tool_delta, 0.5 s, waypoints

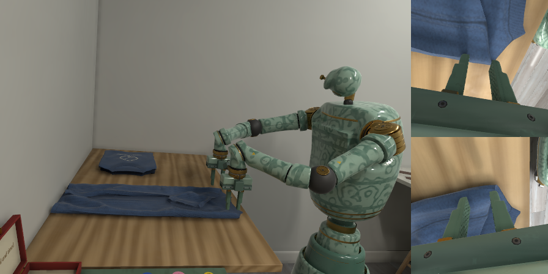R 105 471 1373, 1 100 1, 98 -1 18, 30. L 156 470 1118, 1 100 1, 98 -1 18, 30. Base. Camera 1319, 2 19 98, 99 -11 0

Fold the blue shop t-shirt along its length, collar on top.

R498497525500500500500 L499498525501499500500 B500500500
